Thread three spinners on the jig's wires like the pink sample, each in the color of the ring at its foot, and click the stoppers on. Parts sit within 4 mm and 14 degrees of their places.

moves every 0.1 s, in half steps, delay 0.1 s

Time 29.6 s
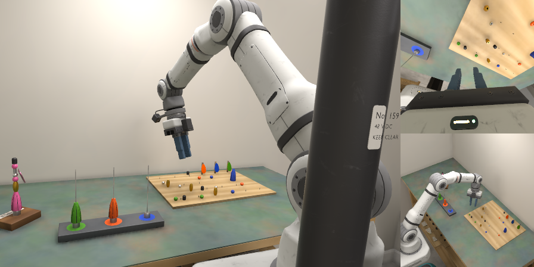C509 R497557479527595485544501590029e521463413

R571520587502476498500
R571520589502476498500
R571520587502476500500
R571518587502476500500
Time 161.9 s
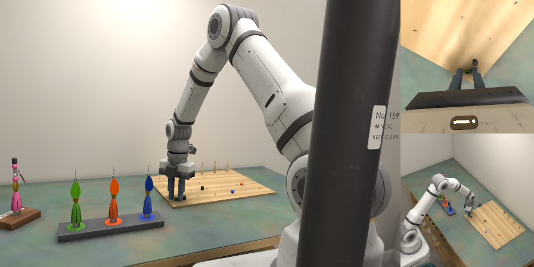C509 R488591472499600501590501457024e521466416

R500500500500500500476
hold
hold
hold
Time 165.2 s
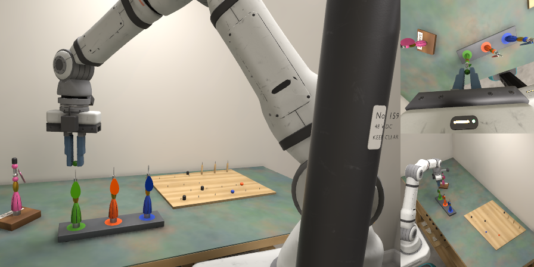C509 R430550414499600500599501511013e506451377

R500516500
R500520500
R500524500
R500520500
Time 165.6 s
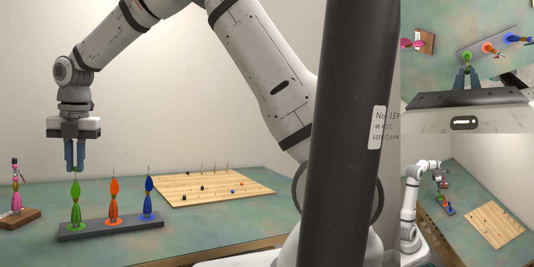C509 R430553414500600500599500511013e504452377

R500514500
hold
hold
hold
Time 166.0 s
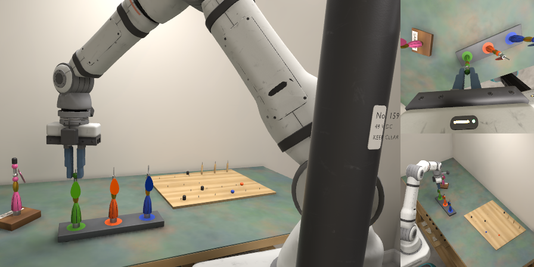C509 R430557414499600500599501511013e503453378

R502500500500500500511
hold
hold
hold
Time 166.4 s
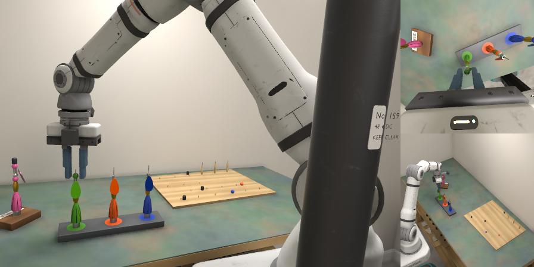C509 R431557414499600500599500511024e503453378

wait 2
R500478500
R500452500
R508426506
R518416516500498500500
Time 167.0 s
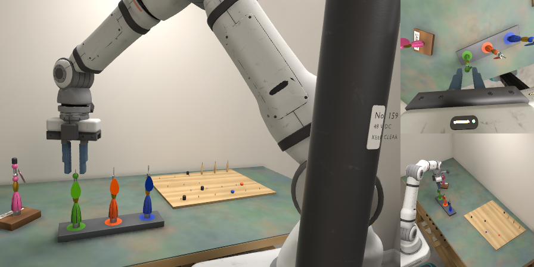C509 R431552414500600500599500511024e505451377

R543438539500496500500
R565470561500494500500
R579502571500490500500
R581518571500486498500
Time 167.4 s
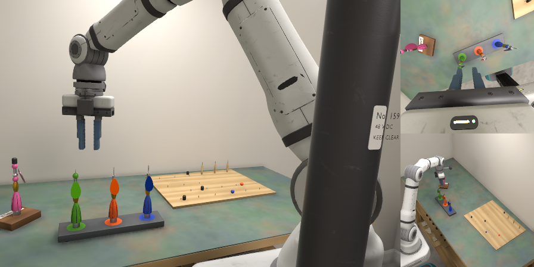C509 R439540422499600500599501514024e514447377

R579526569500482498500
R577528571500482500500
R579528571502482500500
R579528571502482500500
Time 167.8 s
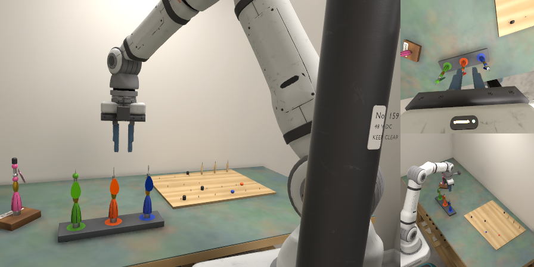C509 R456545437499600500597501526024e520445383

R579528569500480500500
R579528571500480498500
R579528571502482498500
R579528569502482500500
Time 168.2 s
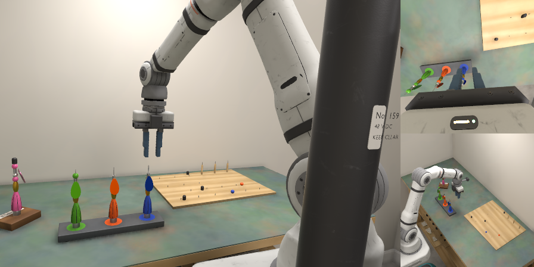C509 R473551452499600500592501539024e525446390

R579526569500482500500
R579526571500482500500
R577528571500482498500
R579528571502482498500
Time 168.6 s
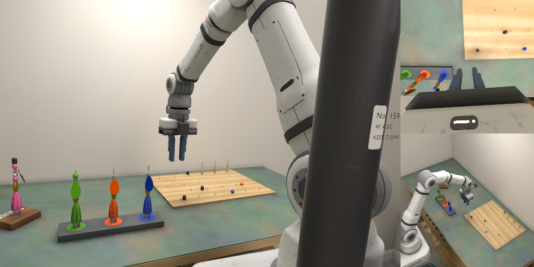C509 R490556467499600500586501551024e530449398

R579528571502480500500
R579528569502480500500
R577528571500482500500
R577528571500482500500
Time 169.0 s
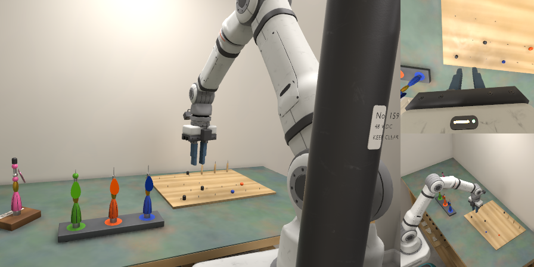C509 R507563482499600501578500563024e536454408

R579528571502482500500
R579526569502482498500
R579526569500482498500
R577528571500482500500
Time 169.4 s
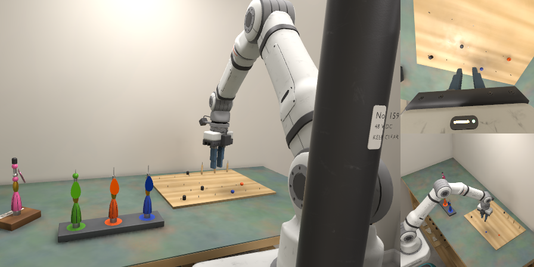C509 R524568497499600501568500573024e542461419

R579530571502484500500
R577530569502488500500
R571538565502492500500
R563548557
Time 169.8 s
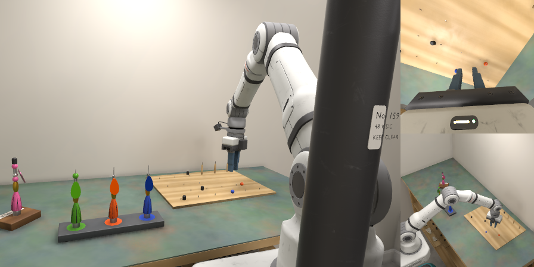C509 R541575511499600501560500580024e550471430

R543552537500498498500
R520544518
R504526504
R500508500502500500500
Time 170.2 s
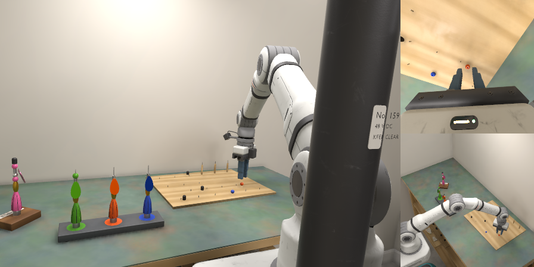C509 R550585520500600500558500582024e554483438

hold
hold
R500510500
R500520500
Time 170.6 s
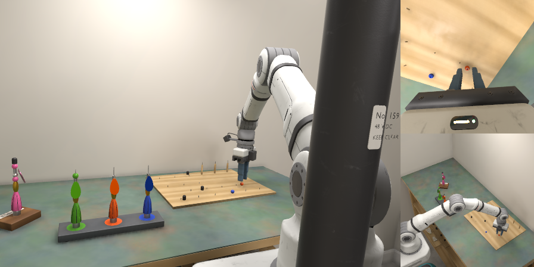C509 R550586520500600501558499582024e554483438

R500524500
R500518500
R500512500
R500506500
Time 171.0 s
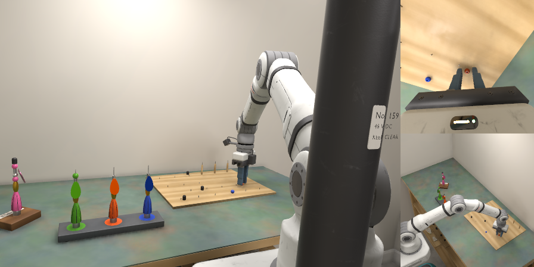C509 R550590520500600501558499582024e554485439

hold
R500500498500500500476
hold
R500500500
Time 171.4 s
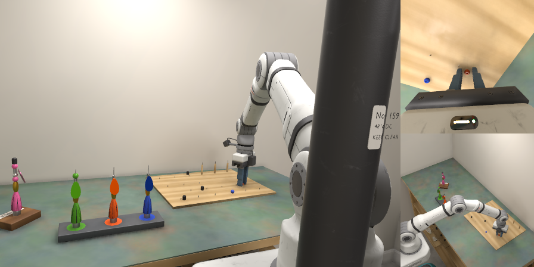C509 R550591520500600501558499582024e554486439

hold
hold
hold
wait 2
R496480494
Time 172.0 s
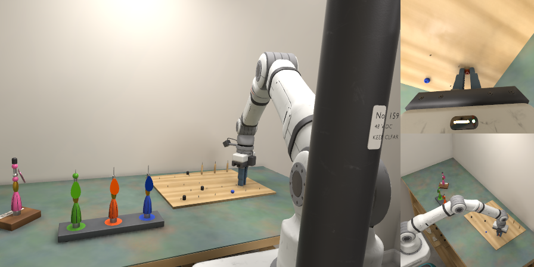C509 R550591520500600501558499582012e554486439

R488458486
R468444466
R447446447500502500500
R433456433500504500500
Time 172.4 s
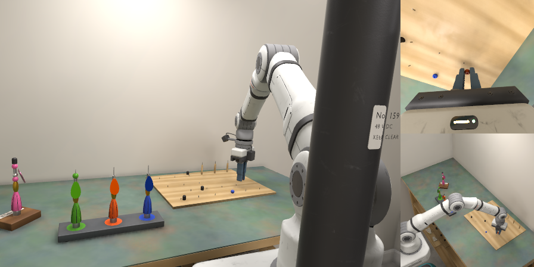C509 R547584517500600501558499582012e552479436

R427464427500504500500
R425468425498506500500
R423468425498506500500
R425470425498506502500
